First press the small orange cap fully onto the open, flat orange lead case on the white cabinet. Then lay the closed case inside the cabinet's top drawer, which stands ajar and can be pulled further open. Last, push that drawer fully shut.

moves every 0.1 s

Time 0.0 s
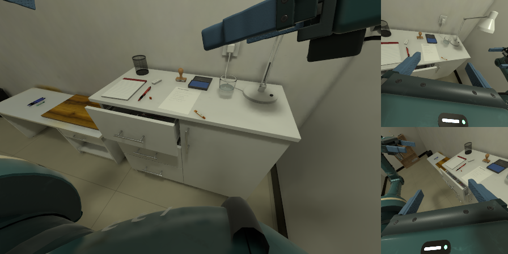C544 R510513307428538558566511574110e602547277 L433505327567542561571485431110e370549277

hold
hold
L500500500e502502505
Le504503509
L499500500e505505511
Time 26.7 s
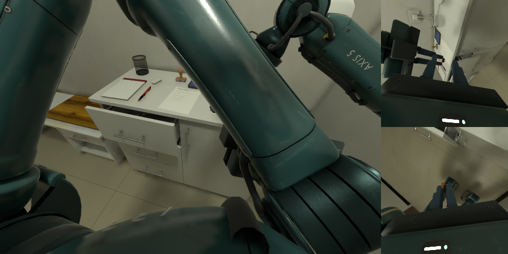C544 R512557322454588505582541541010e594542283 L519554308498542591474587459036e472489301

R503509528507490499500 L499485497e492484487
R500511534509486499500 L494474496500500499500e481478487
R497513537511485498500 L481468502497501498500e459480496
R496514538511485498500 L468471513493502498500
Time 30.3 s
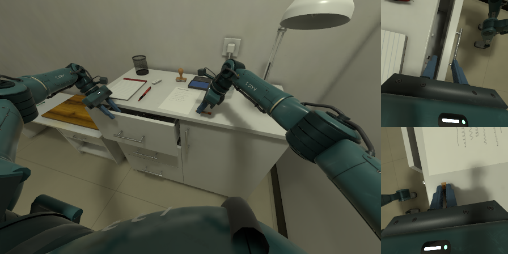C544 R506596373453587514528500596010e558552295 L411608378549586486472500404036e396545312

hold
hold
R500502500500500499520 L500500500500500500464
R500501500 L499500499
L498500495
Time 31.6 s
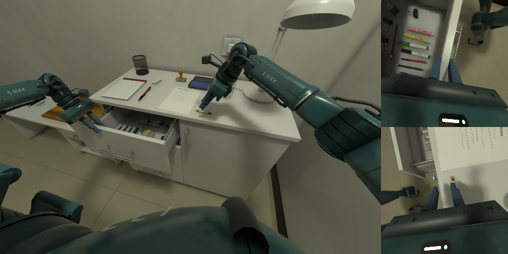C544 R509582363454587515528499596030e570549293 L402608351547587486470500405018e374542287

R517482452499500500500 L493501461
R518488450 L495501467
R519492449 L497501473
R520496449 L499501481
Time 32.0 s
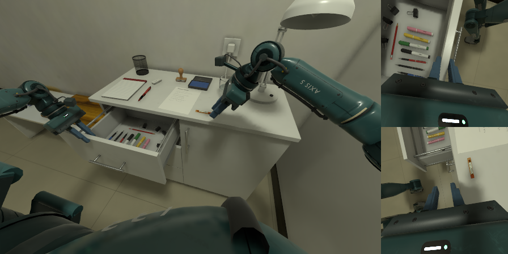C544 R516577345454588515529499596030e591552285 L399608340547587486470500405018e369542274

R519498450 L501501487
R516500458
R511501469
R506501482 L504501498
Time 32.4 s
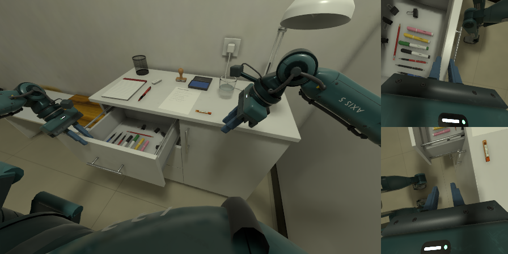C544 R523576326454587515529499596030e603554275 L398608337547587486470500405018e368542271

hold
hold
hold
hold
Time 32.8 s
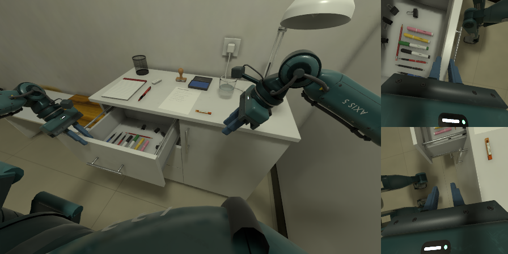C544 R523577325454588514529500596030e604554274 L398608337547587486470500405018e368542271

hold
hold
L504501498499497498512
hold
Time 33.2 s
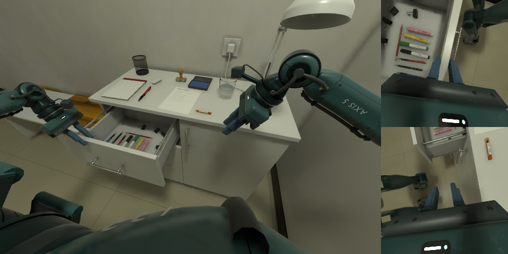C544 R523577326454588514528500596030e604554274 L398608337547587485470500404025e368542271

hold
L500500500500499499500
hold
hold
L500499500
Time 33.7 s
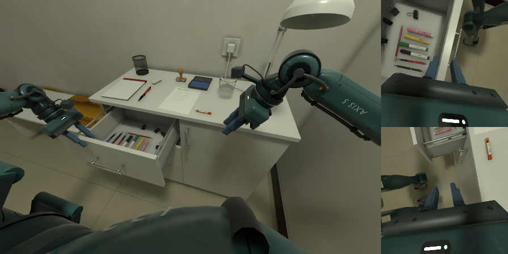C544 R523577326454588514528500596030e604554274 L399608337548586486472500404030e367542271

L500492500
L500484500
L501477500e500502496
L503473501e500502497
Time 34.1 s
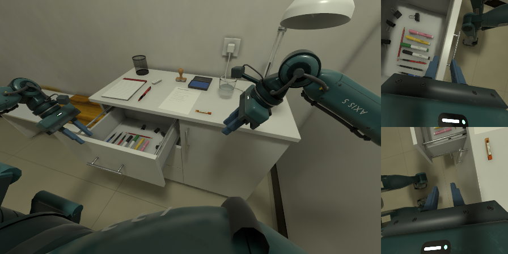C544 R523576326454588514528500596030e604554274 L399601337548587486472500404030e367542270

L509467503e501501500
L517464507e502498506
L530466511e504497514
L541471515
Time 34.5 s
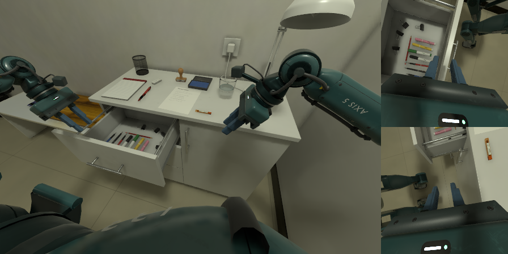C544 R523576326454588514529500596030e604554275 L404589339548587486472500404030e368542272

L547476517
L548481517
L550484517500500500500
L551486518
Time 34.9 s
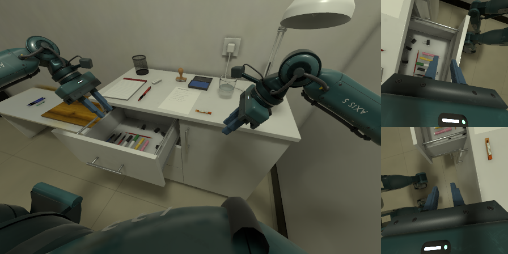C544 R523576326454588514528500596030e604554274 L423579346547587486472500404030e372539284

L551489518e519488532
L550491518500500500500
L551492518
L551495518
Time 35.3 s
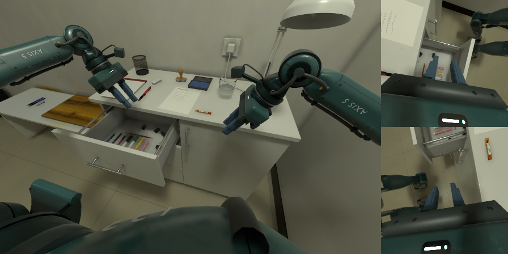C544 R523576326454588514529500596030e604554274 L448574354546587486472499404030e381535298

L552496518501500500500
L552497518
L552499517501500501500
L551501517e538491527
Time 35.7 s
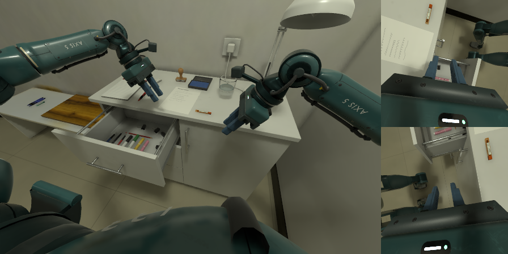C544 R523576326454588514529500596030e604554274 L470573361546588486472500404030e395532311

L552503517
L551505517
L551510516
L550514515
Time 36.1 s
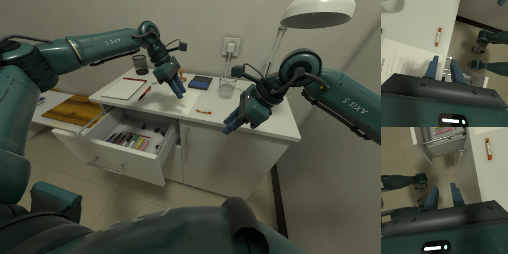C544 R523576326454588514529500596030e604554274 L493575368545588486471500404030e414530322

L544518512501500501500
L535520509
L523520505
L512517502
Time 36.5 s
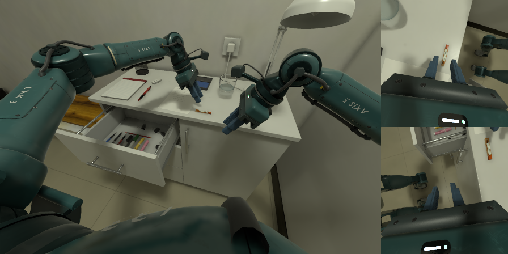C544 R523576326454588514529500596030e604554274 L508584371544589486471500404030e428534326

L504509500
L501503500
hold
hold
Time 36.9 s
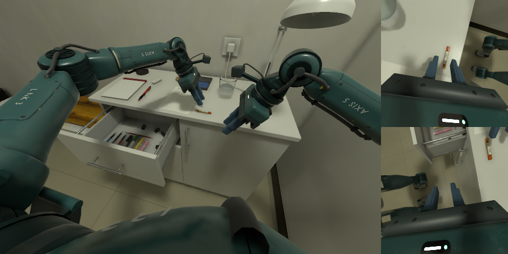C544 R523576326454588514528500596030e604554274 L509586371545588487471500404030e429535327

L505506496499499500497
L510513493
L509518493
L505517496
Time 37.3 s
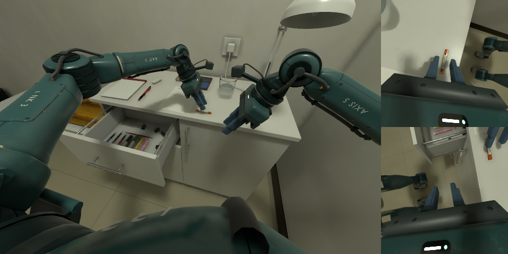C544 R523576326454588514529500596030e604554274 L512590369545588486472499404027e430537327

L502515498
L501511499
L500509500
L500508500
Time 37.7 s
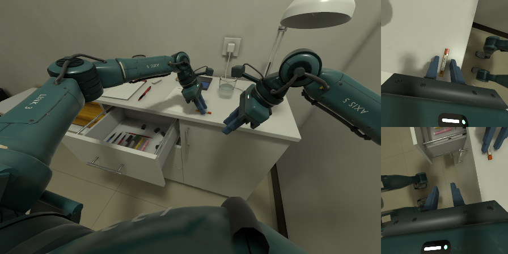C544 R523576326454588514528500596030e604554275 L513596369545588486472499404027e430539327

L500505500
hold
R501500500
hold
R500500500 L500502500500500500473
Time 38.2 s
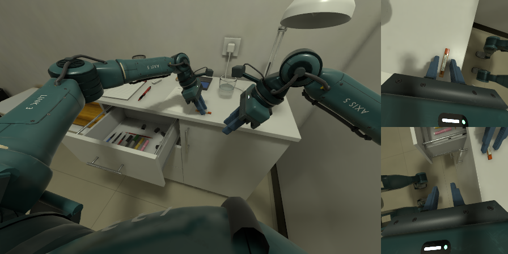C544 R523576326454588514528500596030e604554274 L513597369545588486472500404027e430540327

L500501500
L500500500
hold
L501500500
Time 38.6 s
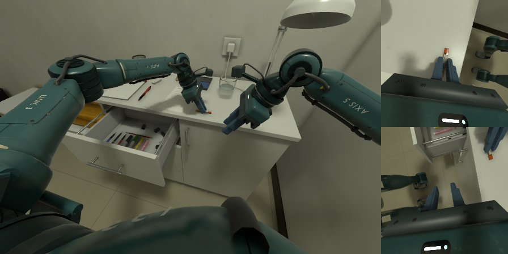C544 R523576325454588514529500596030e604554274 L513596369545588486472499404010e430540327

hold
L500498500
L497489499
L493479498500501500500
L481471493500506500500e485484497
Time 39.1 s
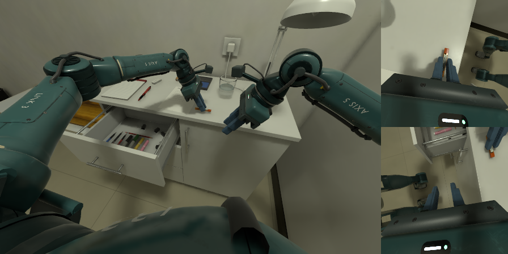C544 R523576325454588514528500596030e604554274 L511592368545588486472500404010e429538327

L468469489500512500500
L459474485501516501500
L455481483501518501500
L452487483500519501500
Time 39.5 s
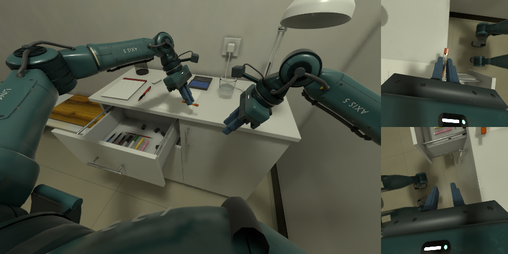C544 R523576325454587514528500596030e604554274 L498582364541589480455501411010e417533323

L450491483500519501500
L449494483500519502500
L449497483500519502500
L449500483500519501500e473499484
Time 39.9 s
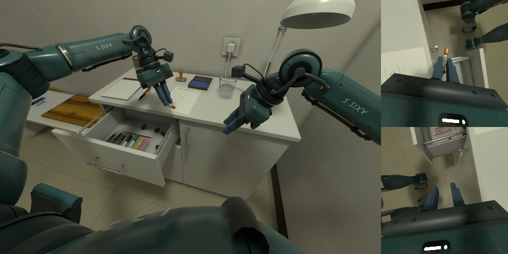C544 R523576325454587514528500596030e604554274 L474578356532590469430501428010e404533318

L449503483501518501500
L453506484501517502500
L460509487500515502500
L472510491500512501500
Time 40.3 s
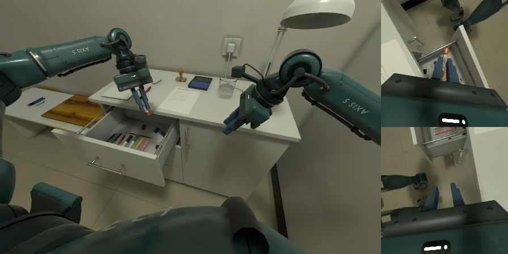C544 R523576325454587514528500596030e604554274 L454580350523590464415500447010e394534311

L482511495500508501500
L492507497500504501500
L498503499
hold
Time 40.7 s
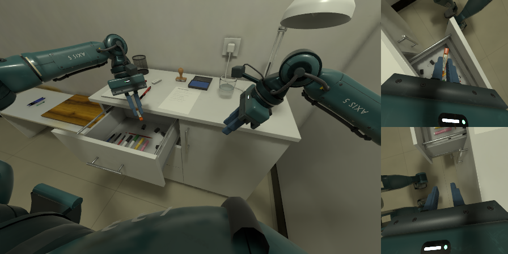C544 R523576325454588514528500596030e604554274 L450583348519590462411499454010e392535309

hold
L497507493
L495516485
L495532484
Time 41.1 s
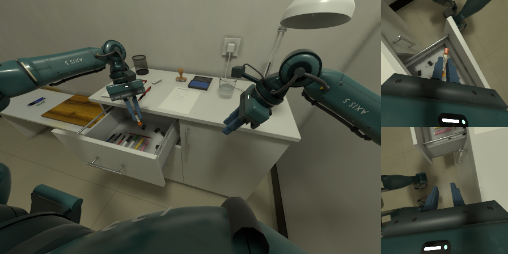C544 R523576325454588514528500596030e604554274 L448588345519591462411500454010e390536307

L496546487
L497551492e496513497
L498551496e500510500
L499551500501500500500
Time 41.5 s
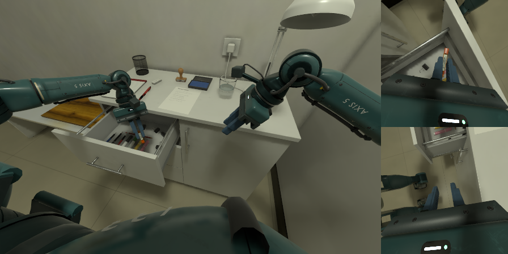C544 R523576325454588514528500596030e604554274 L447609342520590462411500454010e388542306

L499554500
L499554500
L499554501
L499552501
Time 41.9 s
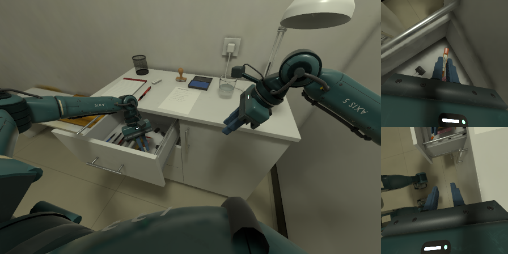C544 R523576325454588514529500596030e604554274 L447632342520590462411500454010e392550309

L500549500501500501500
L500538500
L499527501
L499515501
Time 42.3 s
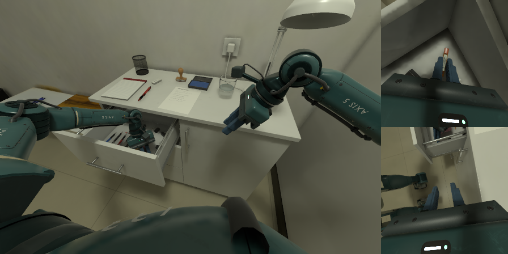C544 R523576325454588514529500596030e604554274 L447647341520590462411500454010e397557311

L500507500
L500505500
L500508500
L500509500
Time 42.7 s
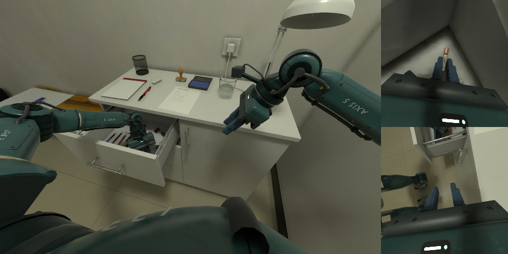C544 R523576325454588514528500596030e604554274 L447650341520590462411500454010e398559311

L500508500e504502502
Le502499501
hold
hold
hold
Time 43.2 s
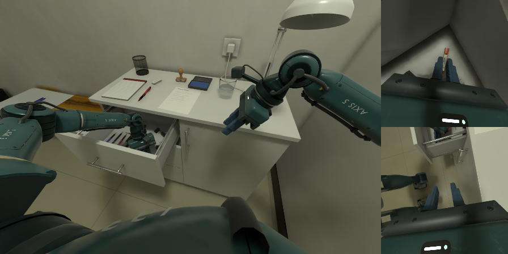C544 R523577326454587514528500596030e604554275 L447651342520590462411500454010e399559312

L500502500501500500516
L500500500
hold
L499498499
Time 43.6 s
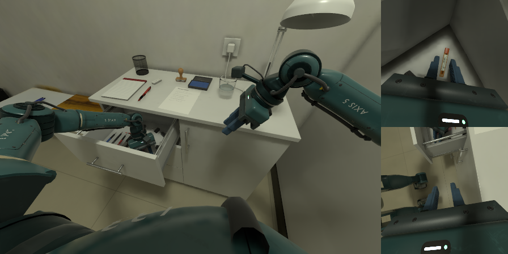C544 R523576325454588514528500596030e604554274 L447651342520591463411500454026e398559312

L500495500
L500488500
L500474500
L501460500
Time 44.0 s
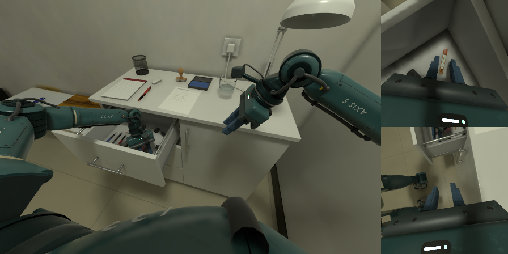C544 R523576325454588514528500596030e604554274 L447646341520591463411500454026e396556311

L501453500499500500500
L501454499
L501454500
L501453500e490481493
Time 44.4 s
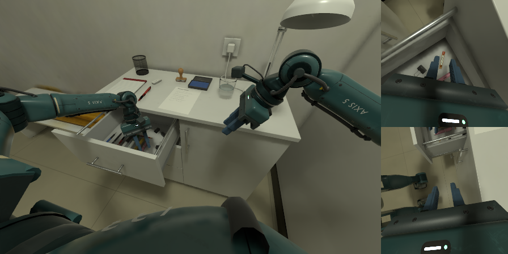C544 R523576325454588514528500596030e604554274 L447626342519591463411500454026e391549308

L501453499e491481493
Re499504500 L500454499499500499500e493484494
L496454498
L490455497
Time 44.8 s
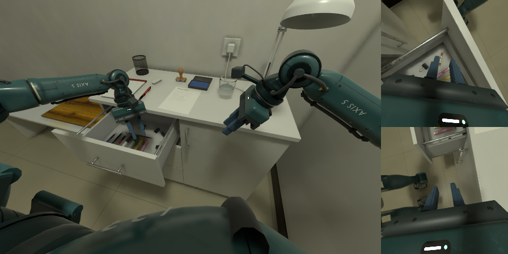C544 R523577325454588514528500596030e603555274 L446603341520591463411500454026e387542305

L481459493500498499500
L473465491500495499500
L467473489500489498500
L466481489501485497500
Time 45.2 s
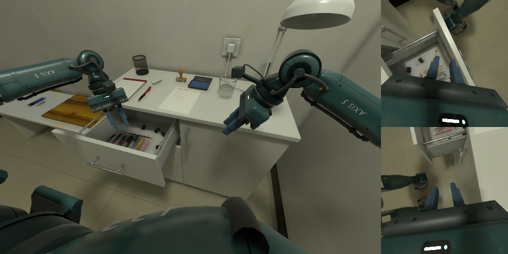C544 R523577325454587514528500596030e603555274 L434589337526590466417503444026e379539295

L463488488501483497500
L463492489501482497500
L462497489501482497500
L461500488501482497500
